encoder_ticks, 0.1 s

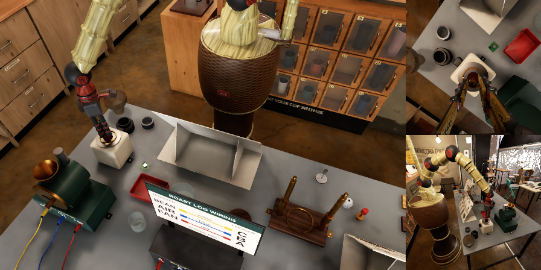R joints 33 44 17 79 0 40 15, 596 -360 187, -1 1 -100, 73 68 0, 28. Torso joints 415. Camera 1122 297 1062, -57 -25 -78, -38 92 -2
2419,2546,2245,2948,2049,2506,2213,28,415

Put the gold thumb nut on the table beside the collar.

2419,2547,2246,2943,2050,2512,2548,28,415
